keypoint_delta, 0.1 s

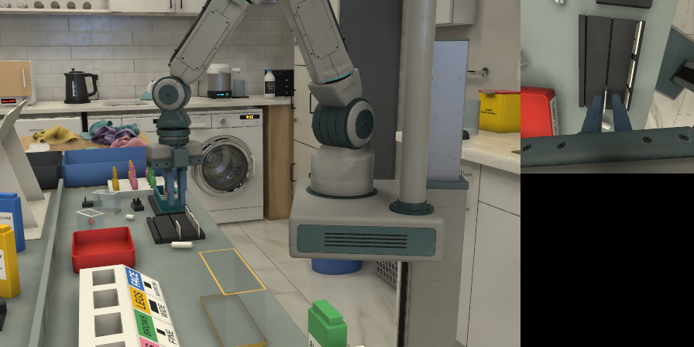R -182 301 1131, 0 100 0, 89 0 47, 13. Base. Camera 381, 0 21 98, 100 1 0

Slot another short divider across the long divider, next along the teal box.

R504518479498500504502500495
